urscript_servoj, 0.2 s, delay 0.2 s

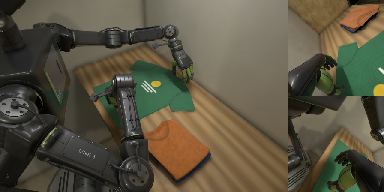R joints 59 26 -72 124 80 -72 -20, 260 37 66, 0 1 -100, -35 94 1, 63, tips 15 9 124, 21 86 125, 4 87 125, -12 87 122, -27 86 110. L joints 64 30 -51 65 85 -75 -47, 596 166 66, 0 1 -100, -35 93 1, 64, tips 15 -9 124, 21 -87 125, 4 -89 125, -12 -87 122, -27 -86 110. Torso joints 367. Base. Camera 306 -563 661, 11 73 -68, 98 -18 -5
servoj([1.0223, 0.4513, -1.2581, 2.1711, 1.3972, -1.2564, -0.3448]) # right
rq_move(88) # right
set_thumb([0.015, 0.009, 0.124]) # right
set_index([0.021, 0.086, 0.125]) # right
set_middle([0.004, 0.087, 0.125]) # right
set_ring([-0.012, 0.087, 0.122]) # right
set_little([-0.027, 0.086, 0.110]) # right
servoj([1.1223, 0.5307, -0.8948, 1.1292, 1.4804, -1.3130, -0.8137]) # left
rq_move(85) # left
set_thumb([0.015, -0.009, 0.124]) # left
set_index([0.021, -0.087, 0.125]) # left
set_middle([0.004, -0.089, 0.125]) # left
set_ring([-0.012, -0.087, 0.122]) # left
set_little([-0.027, -0.086, 0.110]) # left
set_torso([0.367])
set_base([0.000, 0.000, 0.0000])

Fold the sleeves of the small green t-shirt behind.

servoj([0.9788, 0.4627, -1.2904, 2.1576, 1.3492, -1.2255, -0.3777]) # right
set_thumb([0.015, 0.007, 0.124]) # right
set_index([0.021, 0.085, 0.125]) # right
set_ring([-0.012, 0.086, 0.122]) # right
set_little([-0.027, 0.086, 0.109]) # right
servoj([1.0961, 0.5128, -0.8955, 1.0835, 1.4727, -1.2821, -0.8596]) # left
rq_move(91) # left
set_thumb([0.015, -0.008, 0.124]) # left
set_index([0.021, -0.085, 0.125]) # left
set_middle([0.004, -0.086, 0.125]) # left
set_ring([-0.012, -0.086, 0.122]) # left
set_little([-0.028, -0.089, 0.109]) # left
set_base([0.000, 0.000, 0.0001])
